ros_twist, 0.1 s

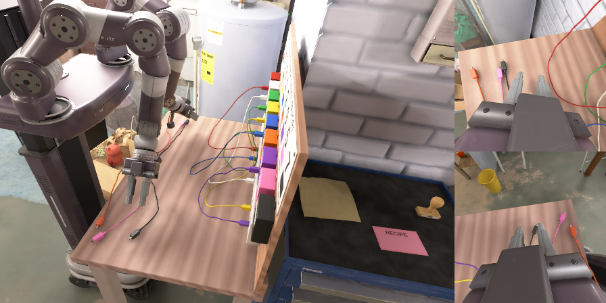R 304 -254 130, 3 -71 -70, -100 -5 0, 30. L 326 292 103, 31 64 -71, 90 -43 1, 30. Base. Camera 607 -734 769, -8 77 -63, 98 17 8

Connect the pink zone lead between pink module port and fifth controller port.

right_twist: {linear: {x: -0.188, y: -0.105, z: -0.085}, angular: {x: 0.04, y: 0.01, z: -0.58}}
right_gripper: {position: 0.030}
left_twist: {linear: {x: -0.136, y: 0.094, z: -0.030}, angular: {x: -0.03, y: 0.04, z: 0.65}}
left_gripper: {position: 0.030}
cmd_vel: {linear: {x: 0.000, y: 0.000}, angular: {z: 0.00}}
